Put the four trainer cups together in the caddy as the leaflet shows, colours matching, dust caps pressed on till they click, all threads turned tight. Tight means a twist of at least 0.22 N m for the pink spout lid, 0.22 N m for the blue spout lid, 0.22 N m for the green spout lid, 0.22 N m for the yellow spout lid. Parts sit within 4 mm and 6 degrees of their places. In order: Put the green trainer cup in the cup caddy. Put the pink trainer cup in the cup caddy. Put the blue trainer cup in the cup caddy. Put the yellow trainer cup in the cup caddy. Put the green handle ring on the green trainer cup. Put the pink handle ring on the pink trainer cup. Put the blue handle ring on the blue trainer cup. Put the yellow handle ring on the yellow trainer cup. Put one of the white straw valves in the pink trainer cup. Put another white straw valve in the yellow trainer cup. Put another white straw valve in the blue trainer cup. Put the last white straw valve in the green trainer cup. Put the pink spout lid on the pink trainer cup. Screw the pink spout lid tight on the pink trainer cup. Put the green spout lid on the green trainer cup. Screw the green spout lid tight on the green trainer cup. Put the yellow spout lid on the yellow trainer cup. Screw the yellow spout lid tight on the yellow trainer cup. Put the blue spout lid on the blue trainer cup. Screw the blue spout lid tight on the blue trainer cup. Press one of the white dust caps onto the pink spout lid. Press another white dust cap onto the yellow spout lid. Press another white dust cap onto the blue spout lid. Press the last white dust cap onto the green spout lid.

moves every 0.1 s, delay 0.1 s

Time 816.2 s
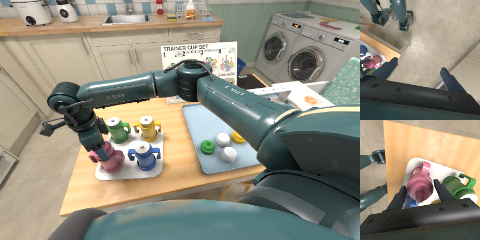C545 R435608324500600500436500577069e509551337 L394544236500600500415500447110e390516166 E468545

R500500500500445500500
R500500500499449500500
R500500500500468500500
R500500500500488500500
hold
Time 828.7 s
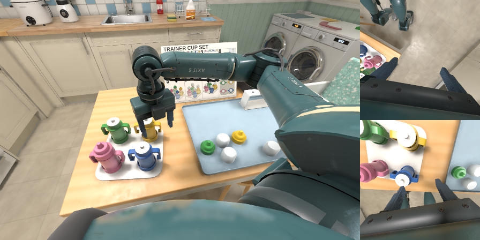C545 R486593334500600500584500554077e556548346 L394545236500600500415500447110e390516166 E468545

R561513512500466500500
R561515511500469500500
R560519511500473500500
R556524511500477500500
R543531509500485500500
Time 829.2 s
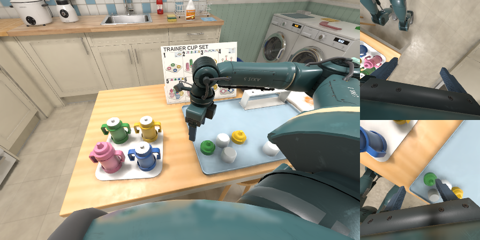C545 R518602341499600500542500591077e591548333 L394545236500600500415500447110e390516166 E468545

R530535506500492499500
R516530503
R506520501500499500500
R501510500
hold
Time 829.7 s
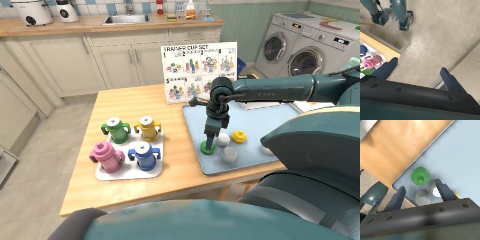C545 R530616343500600500532500595077e602548324 L394545236500600500415500447110e390516166 E468545

hold
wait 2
R499508501
R499517502
R500528502
R500536501
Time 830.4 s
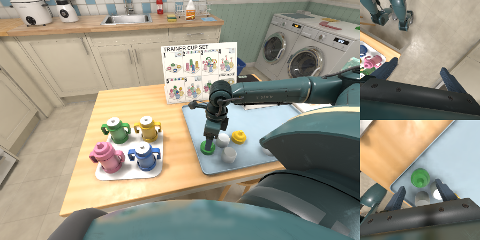C545 R529619343500600500532500595077e601549324 L394545236500600500415500447110e390516166 E468545

R500531500
R500521499
R501510500
R500504500
hold
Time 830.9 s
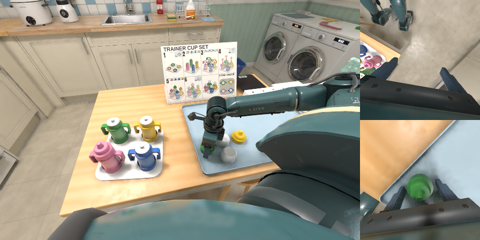C545 R529633344500600500532500595077e599553326 L394545236500600500415500447110e390516166 E468545

hold
hold
R500500500500500500460
R500500500500500500460
R500500500500500500460
R500500500500500500460
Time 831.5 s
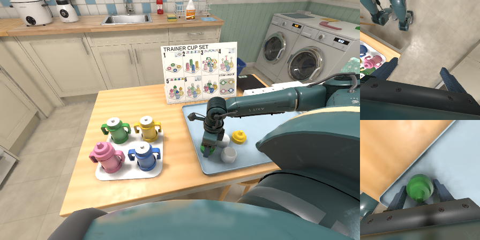C545 R529633344500600500532500595063e598553326 L394545236500600500415500447110e390516166 E468545

R500500500500500500460
R500500500500500500490
R500496500500500500490
R500489500500500500490
R497478501
R492465502500499500500
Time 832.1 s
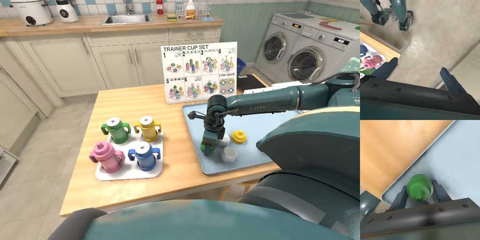C545 R529630343500600500532500595060e599553326 L394545236500600500415500447110e390516166 E468545

R482457503500493500500
R469456505500484500500
R457460507500473499500e464499528
R448468509500463499500
R445476509500456500500
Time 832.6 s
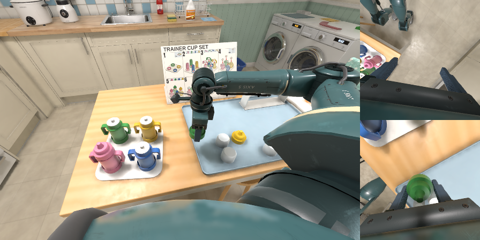C545 R514608346500600500502499600060e591551332 L394545236499600500415499447110e390516166 E468545

R445482509500452501500
R448485509500451501500
R450486508500450501500
R451487508500449501500
R452487508500449501500e451489508
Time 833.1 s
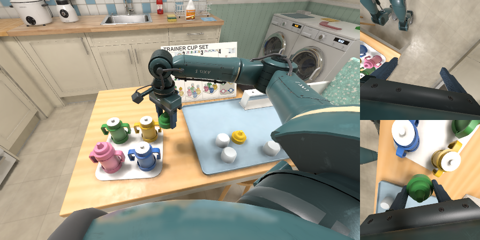C545 R486599350500600500423500564060e563551345 L394545236499600500415499447110e390516166 E468545

R452487508500450501500e453490504
R450486508501449501500e449489501
R448487508501449501500
R445486509501449501500
R443487510500452501500
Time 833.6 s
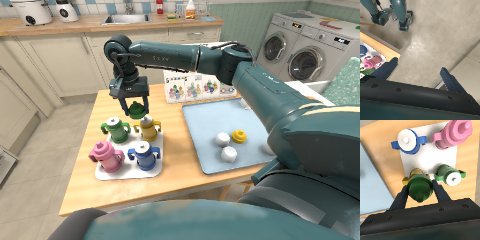C545 R459591354500600499403500477059e536545346 L394544236500600500415499447110e390515166 E468545

R441493510501456501500
R448503509501466501500
R461514507501479501500
R477521504501491500500
R491520502
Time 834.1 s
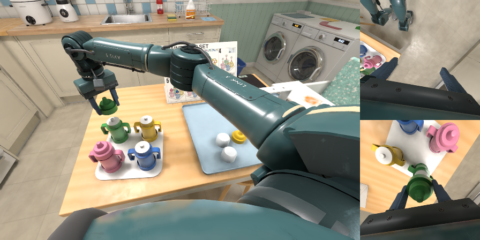C545 R433593358500600499434500425059e504543334 L394544236499600500415499447110e390515166 E468545

R498514502
R501507501500500501500
hold
R500500500
hold
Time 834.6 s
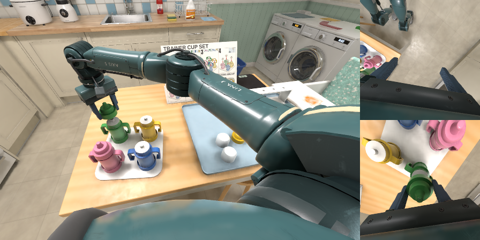C545 R432597358500600500434500424059e503544334 L394544236500600500415500447110e390515166 E468545

hold
hold
R502506498500493500500
R504512496500487500500
R504517496500487500500
R503518497500491500500
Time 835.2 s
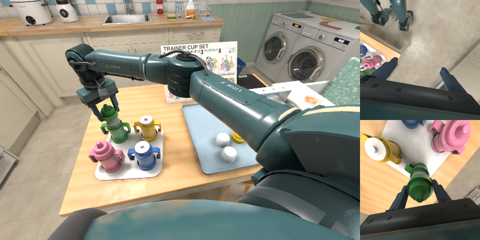C545 R433600357500600500444500417059e505547335 L394544236500600500415500447110e390515166 E468545

R501516498500495500500
R500512499
R500510500
R500508500
R500505500
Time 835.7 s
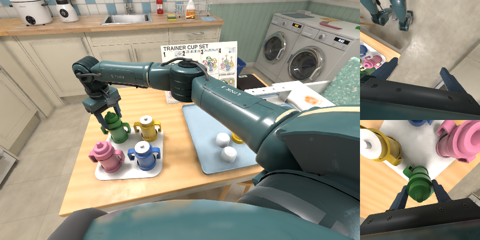C545 R433607356500600500449500414059e506550335 L394544236500600500415500447110e390515166 E468545

hold
hold
R500504499500517500500
R500504499500535500500
R500504500500548500500
